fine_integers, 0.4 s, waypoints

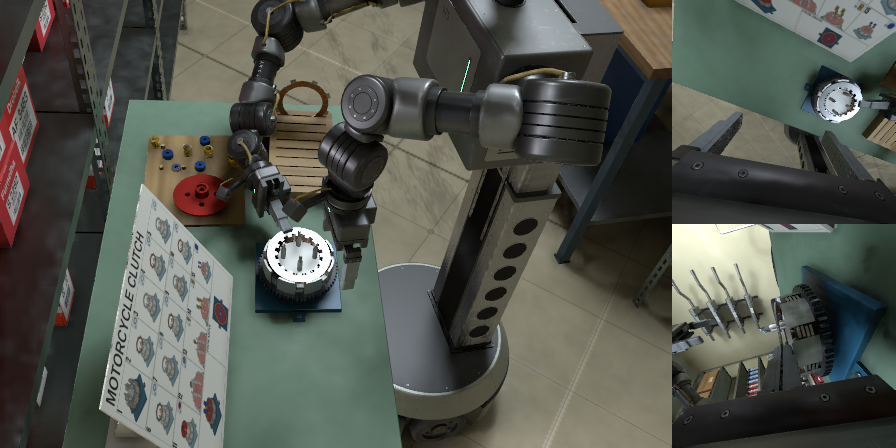R 478 153 87, -22 96 -15, 4 -15 -99, 1. L 448 390 293, 0 0 -100, 0 -100 0, 110. Camera 695 1061 1151, -22 -63 -74, -97 23 9
47833,15256,8733,-17133,-1987,1676,103,44775,38962,29272,31415,11,-4,11000

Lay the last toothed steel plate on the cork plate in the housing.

47799,15306,8782,-17109,-1989,1677,804,44747,38959,29280,31415,13,-3,11000
